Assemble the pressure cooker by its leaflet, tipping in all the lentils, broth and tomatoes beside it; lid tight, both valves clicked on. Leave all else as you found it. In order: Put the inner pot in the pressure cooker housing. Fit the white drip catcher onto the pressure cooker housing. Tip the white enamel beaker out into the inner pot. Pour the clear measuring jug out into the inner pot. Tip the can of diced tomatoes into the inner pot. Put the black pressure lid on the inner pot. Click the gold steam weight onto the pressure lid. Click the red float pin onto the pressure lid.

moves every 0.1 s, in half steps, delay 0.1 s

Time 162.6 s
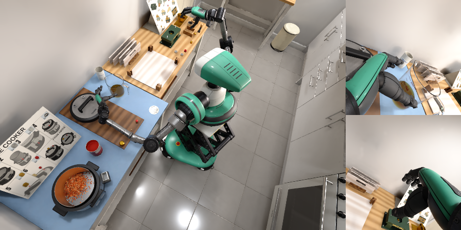C561 R547690525455586523423450540076t515501624i521592626m504593625r487593621l473593608e630730530 L424767427541524588591500458096t515513623i521398626m505393626r488394622l472396602e502770340

hold
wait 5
Lt500504498i500490496m499498498r500499499
Lt499512494i500486493m499490494r500493496l500497498
Lt499518489i500478487m500486491r500489493l500493495
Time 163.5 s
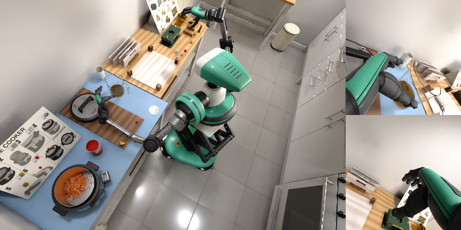C561 R547690525455586523423450540076t515501624i521592626m504593625r487593621l473593608e630730530 L424767427541524588591500458096t515520619i521390622m504387622r488390620l472395602e502770340

Lt498518487i500479485m500480485r500481487l499485488
Li500485488m500486489r500486490l498483485
Lt501506494i500492492m500491492r500491493
Lt501503497r500494494
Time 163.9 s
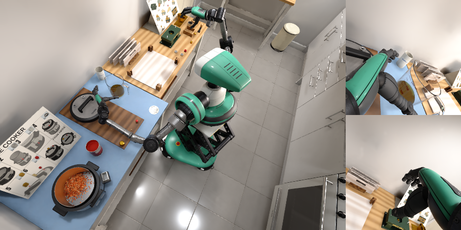C561 R547690525455586523423450540076t515501624i521592626m504593625r487593621l473593608e630730530 L424767427541524588591500458096t514535608i521371608m504371609r487373608l470378587e502770340

Lr500495496l499496495
L503502505t500496504i500505505m500504504r500504504l502504505
L509510517i500505504r500504504l502505505e501502498
L516520531i500506505m500504504r500506504l502505505e503506500
